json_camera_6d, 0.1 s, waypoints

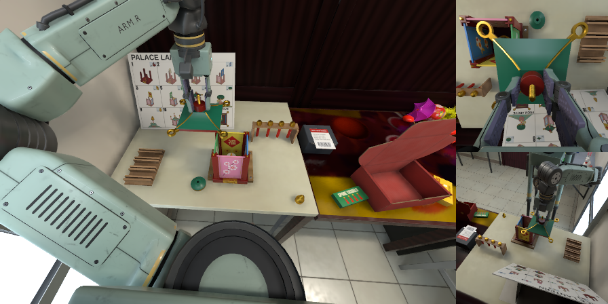R -82 -141 478, -1 63 78, -100 -4 3, 34. Base. Camera 546, 0 -63 -78
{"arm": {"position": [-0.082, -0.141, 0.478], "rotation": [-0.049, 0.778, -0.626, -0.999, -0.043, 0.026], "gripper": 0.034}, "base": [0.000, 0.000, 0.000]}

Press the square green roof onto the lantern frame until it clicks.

{"arm": {"position": [-0.053, -0.137, 0.469], "rotation": [-0.050, 0.777, -0.628, -0.999, -0.040, 0.031], "gripper": 0.015}, "base": [0.001, 0.000, 0.000]}
